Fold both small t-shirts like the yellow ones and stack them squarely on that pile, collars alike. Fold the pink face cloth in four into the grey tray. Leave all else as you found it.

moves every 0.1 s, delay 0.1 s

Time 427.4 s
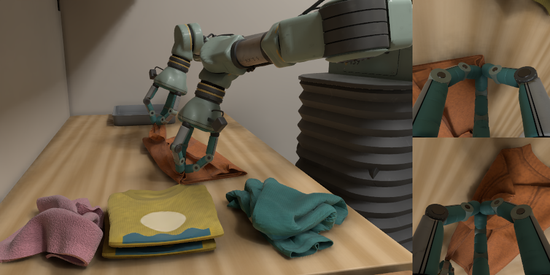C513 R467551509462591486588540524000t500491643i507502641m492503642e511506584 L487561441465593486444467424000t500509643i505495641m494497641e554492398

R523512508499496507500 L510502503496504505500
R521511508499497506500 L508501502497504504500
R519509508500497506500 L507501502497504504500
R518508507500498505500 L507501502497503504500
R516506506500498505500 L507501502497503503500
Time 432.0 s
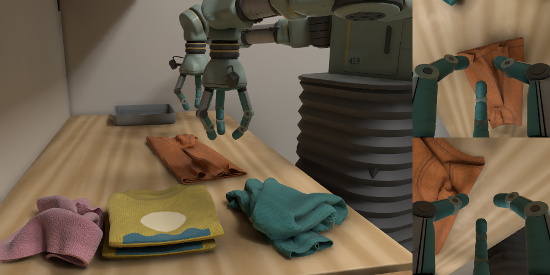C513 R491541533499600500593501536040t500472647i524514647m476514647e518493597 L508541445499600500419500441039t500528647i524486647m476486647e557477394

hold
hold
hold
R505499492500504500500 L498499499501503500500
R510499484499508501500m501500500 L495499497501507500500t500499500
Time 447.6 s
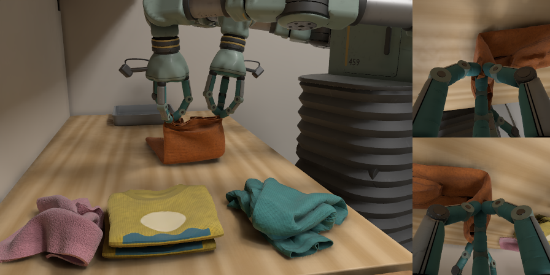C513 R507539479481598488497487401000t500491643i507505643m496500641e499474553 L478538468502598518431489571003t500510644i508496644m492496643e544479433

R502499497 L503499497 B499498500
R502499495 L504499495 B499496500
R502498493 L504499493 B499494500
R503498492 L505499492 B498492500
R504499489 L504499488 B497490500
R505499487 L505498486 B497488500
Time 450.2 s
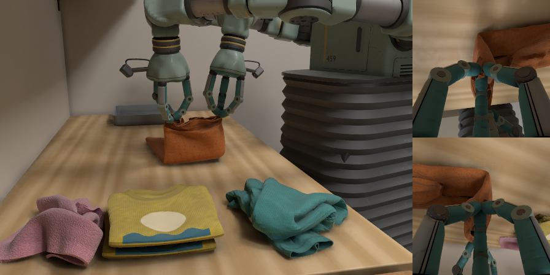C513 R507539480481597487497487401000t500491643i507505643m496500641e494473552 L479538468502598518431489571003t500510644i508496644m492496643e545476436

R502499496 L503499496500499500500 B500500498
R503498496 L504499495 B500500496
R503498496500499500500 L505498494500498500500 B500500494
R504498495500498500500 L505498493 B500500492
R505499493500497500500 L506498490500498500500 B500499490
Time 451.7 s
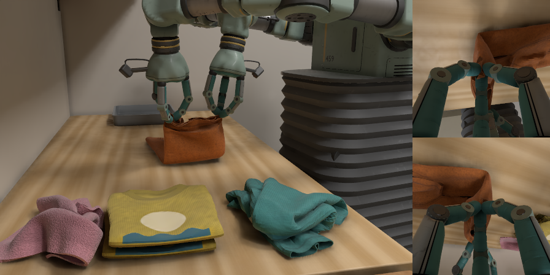C513 R507539479481597488497487401000t500491643i507505643m496500641e500475553 L479539468502598518431489572003t500510644i508496644m492496643e542475428

R510498480499494501500e504506481 L513498475500495500500 B500500477
R510499480500494500500 L514499474500495500500 B500500476
R511499479500494500500 L514499473500494500500 B500500476
R511499479500494500500 L514499472500494500500 B500500475
R512499478500494500500 L515498471500493500500 B500500475
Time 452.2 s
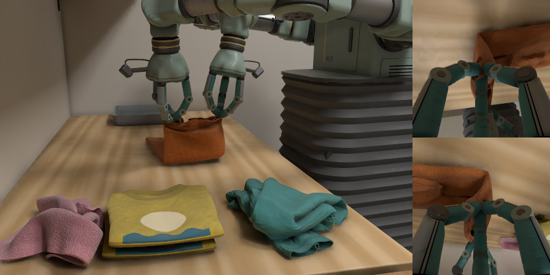C513 R507539479481597488497487401000t500491643i507505643m496500641e504476555 L479539468502598518431488572003t500510644i508496644m492496643e539475424

R512499478500494500500 L515499471500494500500 B500500474
R512498477499494500500 L515499471500494500500 B500500474
R512498477499494500500 L515499471500494500500 B500500474
R511498477499493500500 L515498471500493500500 B500500474
R511499478500493500500 L515498471500493500500 B500500474
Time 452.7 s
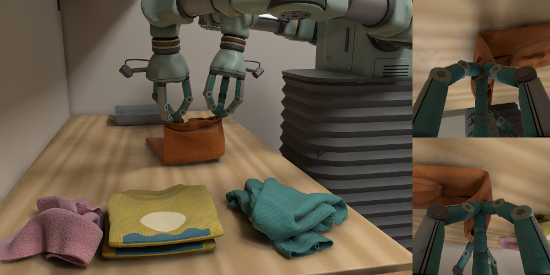C513 R507539479481597488496487401000t500491643i507505643m496500641e509477556 L479539468502598518431488572003t500510644i508496644m492496643e537475419

R512499478500493500500 L515498472499494500500 B500500474
R511499478500494501500 L515499472499494500500 B500500475
R512498478500494501500 L514499473500494500500 B500500475
R511498479500494500500e505507479 L514499473500494500500 B500500476
R511498480499494500500e504509482 L514498474500494500500 B500500476
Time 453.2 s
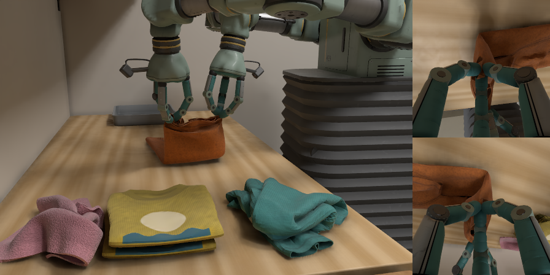C513 R507539479481597488497487401000t500491643i507505643m496500641e514478556 L479539468502598518431488571003t500510644i508496644m492496643e535475416

R511499481499495500500e504509482 L514498474500494500500 B500500477
R510499481499495500500 L513498475500494500500 B500500478
R510499482500495500500 L512499476500495499500 B500500479
R509498482500495500500 L512499477499495499500 B500500480
R509498483500495500500 L511499479499496500500 B500500481
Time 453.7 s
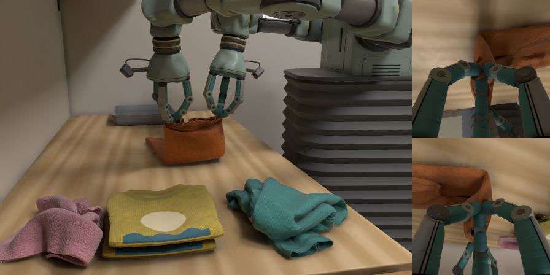C513 R507539479481597488497487401000t500491643i507505643m496500641e518480556 L479538467502598519431488571003t500510644i508496644m492496643e533475413

R509498484500495500500 L511498480500496500500 B500500482
R508499486500496500500 L510498482500496500500 B500500483
R508499487500496501500 L509498483500496500500 B500500484
R507499489500497501500 L509498485500496500500 B500500486
R506498490500497500500 L508498486500497500500 B500500488
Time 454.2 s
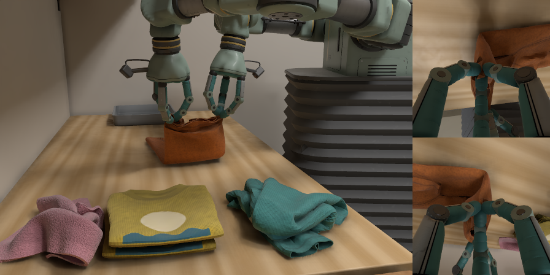C513 R507539478481597488497487401000t500491643i507505643m496500641e522480556 L479539467502598518431488571003t500510644i508496644m492496643e531475411

R506498491500497500500 L507498488500497500500 B500500489
R505498492 L506498490 B500500490
R505499493499498500500 L505499492500498500500 B500500492
R504499495 L504499493 B500500494
R503499496 L504499495500498500500 B500500496
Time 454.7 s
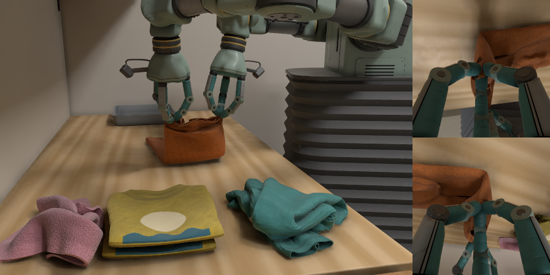C513 R507539478481597488497487401000t500491643i507505643m496500641e524481556 L479538467502598518431488571003t500510644i508496644m492496643e531476410

R502498498500499500500 L503498497 B500500497
hold
hold
hold
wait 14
R500492504499501500500 L500493504
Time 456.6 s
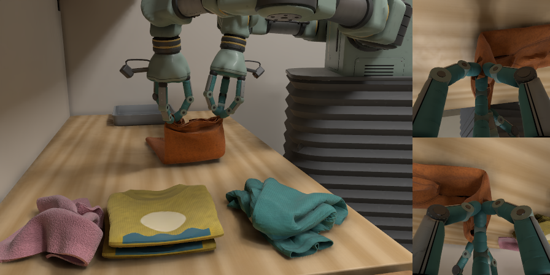C513 R507539478481597488498487401000t500491643i507505643m496500641e524481555 L479539466502598518430488571003t500510644i508496644m492496643e531476409

R499484507 L498489507499499500500
R498479510499502500500 L496485511498499500500
R498477511499502500500 L496484512
R498479512498503499500 L496484512498499500500
R497479512 L495485512498498500500
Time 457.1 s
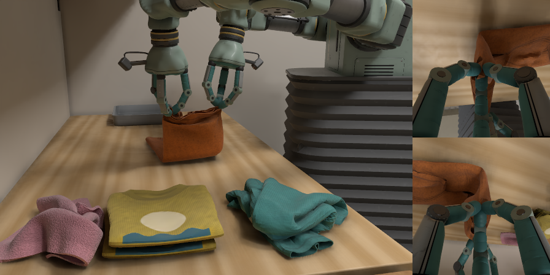C513 R506532481481597487495485401000t500491643i507505643m496500641e524476559 L477534470502599517429490570003t500510644i508496644m492496643e528473413

R497480513498503499500 L495486513498498499500
R496481514498502499500 L494487515498498499500
R495483516498503499500 L495488516498498499500
R496485516498503499500 L495490517
R495487517498503499500 L494492517497498500500
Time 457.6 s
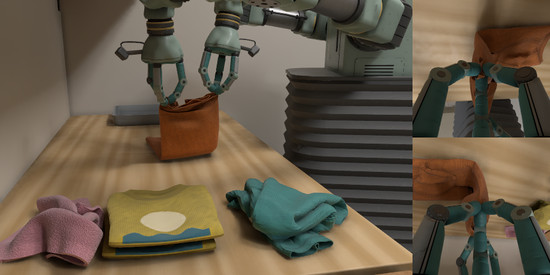C513 R505525486482597485491483402000t500491643i507505643m496500641e524472564 L475529475503599514427493568003t500510644i508496644m492496643e525470418

R495490518498503499500 L493494518497498500500
R494495520497504499500 L493497519497498499500
R493500522497504499500 L493500520497497499500
R493507523497504499500 L493506521497497499500
R492513525497503499500 L493511521496497499500
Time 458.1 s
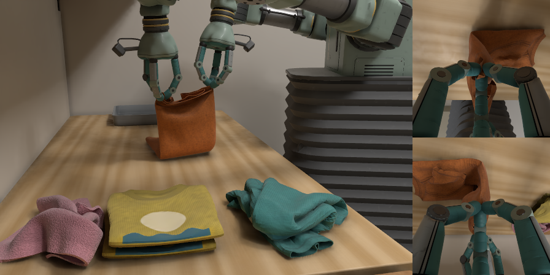C513 R502523494482597482486479403000t500491643i507505643m496500641e523471573 L472528483504599510425496566003t500510644i508496644m492496643e521468426

R492521525497503499500 L493517521496497499500
R491525526497503499500 L493520522496496499500
R491529527497503499500e498534528 L493524523496496499500
R491530527497503499500 L493525523496496499500
R491529526497504499500 L494524523496497499500
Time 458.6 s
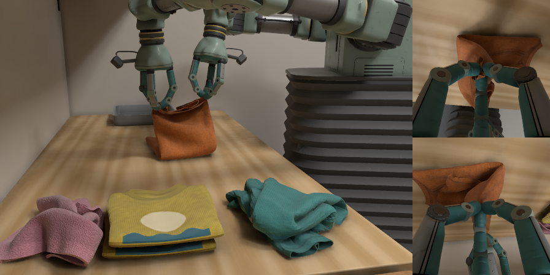C513 R498533505483596478482475405000t500491643i507505643m496500641e522479585 L469537492505600505422501562003t500510644i508496644m492496643e515471437

R491527526497504499500 L494523523497497499500
R491524525497503499500 L494520522497497499500
R491522525497502499500 L493519521497497499500
R492520523498502499500 L493516521496497500500
R492519523498502499500 L494516520496498500500
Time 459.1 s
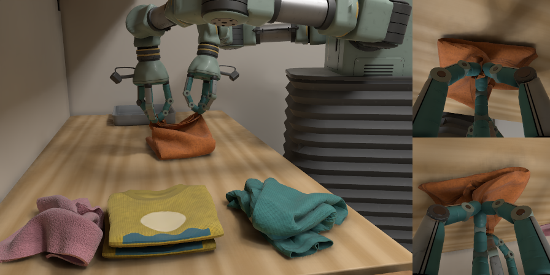C513 R494544515484595475477472407000t500491643i507505643m496500641e523491596 L465546501507600500419506559003t500510644i508496644m492496643e510476449

R493518521498502499500 L494514520497498500500
R493516520498502499500 L495514518497498500500
R494515518498502500500 L495512517
R494514517498502500500 L496512516497499500500
R494513517498501500500 L496511515497499500500
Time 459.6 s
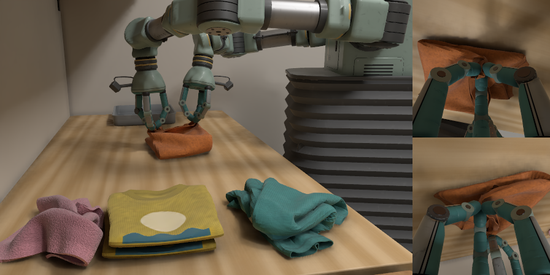C513 R490552523484595473474469408000t500491643i507505643m496500641e526499604 L463553508508600496417509556003t500510644i508496644m492496643e507480460

R495512516498501499500 L496510515
R495511515498501499500 L496509514498498500500
R496511514 L497509513498498500500
R496510513499501500500 L497509512
R496509512499501500500 L497507511498499500500
